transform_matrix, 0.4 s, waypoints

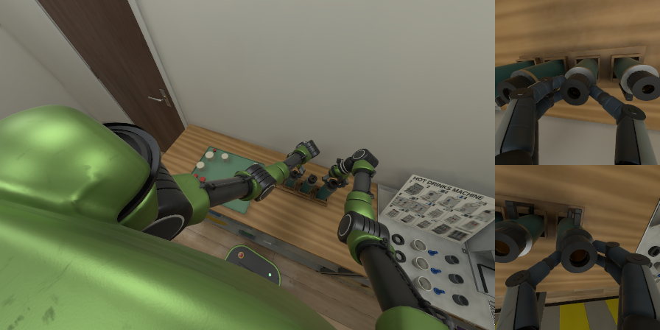R 670 -165 206, 4 -17 -98, 33 -93 18, 41, tips 0 -29 144, 12 29 146, -12 29 146. L 645 41 172, -3 -24 -97, 6 97 -25, 32, tips 0 25 145, 12 -24 146, -12 -24 146. Base. Head 31 58. Camera 96 35 1020, 46 27 -85, 51 -86 0
right matrix: 0.941 0.335 0.044 0.670 0.337 -0.926 -0.172 -0.165 -0.017 0.177 -0.984 0.206; gripper: 0.041; thumb: 0.000 -0.029 0.144; index: 0.012 0.029 0.146; middle: -0.012 0.029 0.146
left matrix: -0.998 0.060 -0.026 0.645 0.064 0.968 -0.244 0.041 0.011 -0.245 -0.969 0.172; gripper: 0.032; thumb: 0.000 0.025 0.145; index: 0.012 -0.024 0.146; middle: -0.012 -0.024 0.146
base: 0.000 0.000 0.000
head: 0.533 1.005

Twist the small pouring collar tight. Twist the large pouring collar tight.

right matrix: 0.877 -0.473 -0.082 0.673 -0.480 -0.864 -0.154 -0.165 0.002 0.174 -0.985 0.205; gripper: 0.026; thumb: 0.000 -0.014 0.140; index: 0.012 0.014 0.142; middle: -0.012 0.017 0.143
left matrix: -0.636 0.749 -0.186 0.646 0.772 0.618 -0.151 0.040 0.002 -0.239 -0.971 0.171; gripper: 0.017; thumb: 0.000 0.005 0.138; index: 0.012 -0.007 0.141; middle: -0.012 -0.008 0.141
head: 0.531 1.005
